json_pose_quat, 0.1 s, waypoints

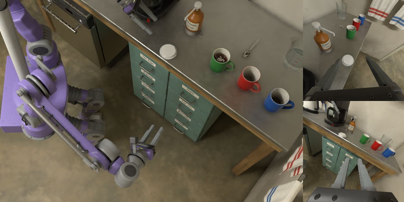R 430 -337 648, 50 77 -41, 87 -41 29, 26. L 450 114 695, 66 -39 -64, -30 -92 25, 80. Camera 370 -714 1827, 4 39 -92, 100 -8 1
{"right": {"position": [0.430, -0.337, 0.648], "rotation": [0.179, -0.663, -0.515, -0.513], "gripper": 0.026}, "left": {"position": [0.450, 0.114, 0.695], "rotation": [0.178, 0.902, -0.092, 0.383], "gripper": 0.080}}

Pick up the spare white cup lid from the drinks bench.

{"right": {"position": [0.451, -0.289, 0.561], "rotation": [0.119, -0.594, -0.598, -0.525]}, "left": {"position": [0.468, 0.095, 0.666], "rotation": [0.142, 0.921, -0.136, 0.336]}}
